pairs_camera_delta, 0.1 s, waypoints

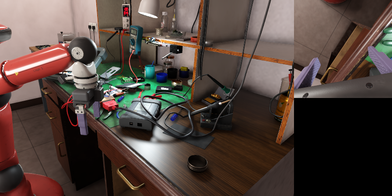R -178 74 675, 0 92 39, 12 -39 91, 102. Camera 1147, 0 -92 -39

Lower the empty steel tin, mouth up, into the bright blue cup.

position x=+5 y=+0 z=-3 grip=-32
